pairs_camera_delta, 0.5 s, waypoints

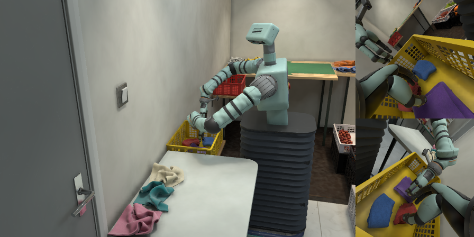R 174 13 2238, 7 89 44, -38 44 -81, 35, tips 13 16 105, 18 63 105, 3 63 105. L 148 126 2168, 5 92 40, -29 39 -87, 36, tips 13 -15 104, 17 -64 105, 3 -64 105. Base. Camera 997, -3 -93 -36

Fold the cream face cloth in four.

R: position x=-5 y=-57 z=-17 rotation rx=-5.0 ry=+15.5 rz=+9.8 grip=-1 thumb thumb_x=+0 thumb_y=+0 thumb_z=+0 index index_x=+0 index_y=+1 index_z=+1 middle middle_x=+0 middle_y=+0 middle_z=+0 | L: position x=-29 y=-81 z=-96 rotation rx=-0.6 ry=-14.2 rz=-5.5 grip=+1 thumb thumb_x=+0 thumb_y=+0 thumb_z=+0 index index_x=+0 index_y=+0 index_z=+0 middle middle_x=+0 middle_y=+0 middle_z=+0
